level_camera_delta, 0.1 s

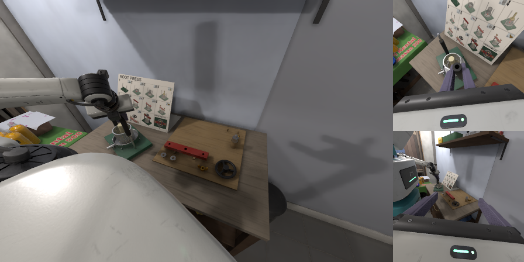R 424 142 -62, -55 18 81, 83 6 55, 128. L -326 337 468, -28 76 58, 90 0 44, 20. Base. Head 43 41. Camera 551, 0 66 75, 100 0 0

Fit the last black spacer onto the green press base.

R500500500 L500531500500500500480 B500500500 E500500
